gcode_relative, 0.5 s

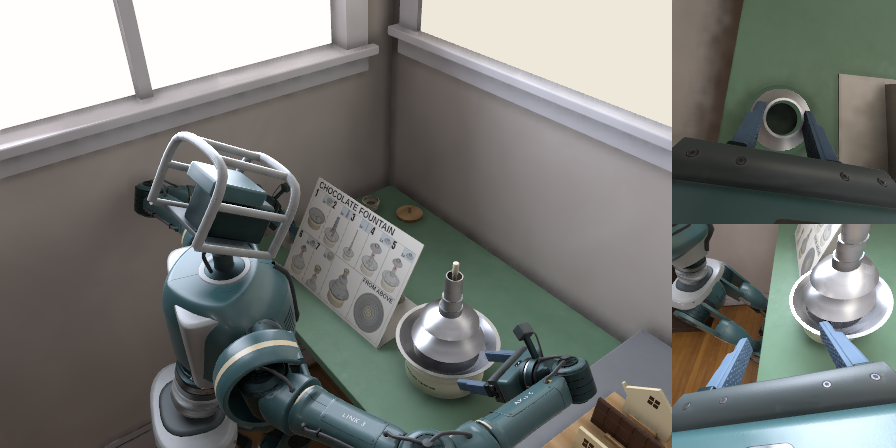R 453 -267 245, -35 75 -56, 90 43 1, 85. L 312 573 41, 57 11 -82, 20 -98 1, 46. Base. Camera -40 -912 1167, 25 77 -59, 94 -33 -3

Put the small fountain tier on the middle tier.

T2 G91 G1 X-1.2 Y-0.5 Z21.0 A0.0 B0.0 C0.1 S35.3
